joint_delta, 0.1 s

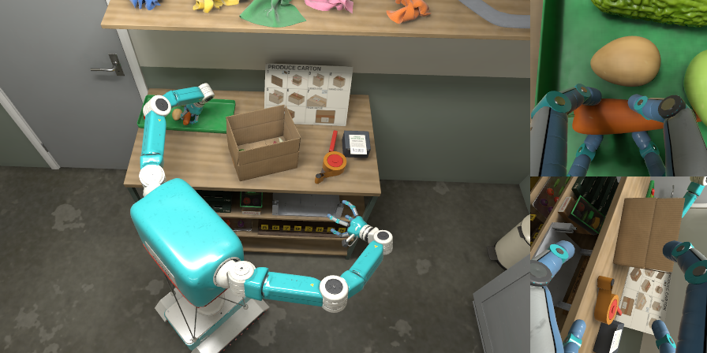R joints 81 77 -84 69 -8 80 128, 520 -319 166, -1 93 -37, 69 28 67, 110, tips 0 -62 123, 62 0 123, 0 62 123, -62 0 124. L joints 97 74 -121 66 -81 87 92, 439 624 28, -36 39 -85, 12 92 38, 41, tips 0 22 124, 31 0 123, 0 -32 123, -29 0 123. Torso joints 362. Base. Camera -206 -681 1642, 36 40 -84, 74 -67 0

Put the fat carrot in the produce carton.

R500500500500500500500501t500500500i500500500m500500500r500500500 L501500500501500500501483t500491495i484500494m500517494r518500493 B500500500
